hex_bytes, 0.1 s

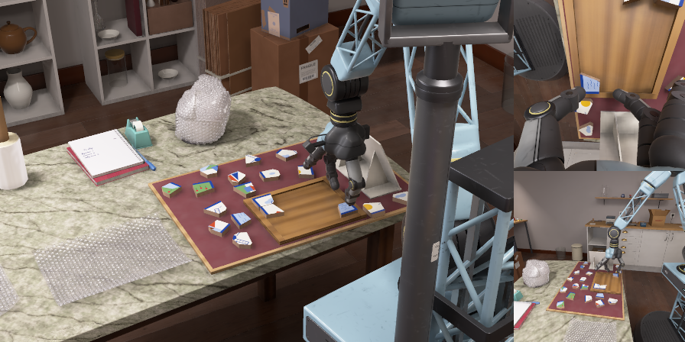R 178 1050 1594, 2 100 -3, -40 3 91, 48, tips 0 -37 176, 30 123 159, 0 35 178, -30 123 159. Base. Camera 1878, -1 53 85, 100 2 0

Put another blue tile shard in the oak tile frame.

81C90B7E97E380A8AFAE3800800800800800800800800800800800800800800800
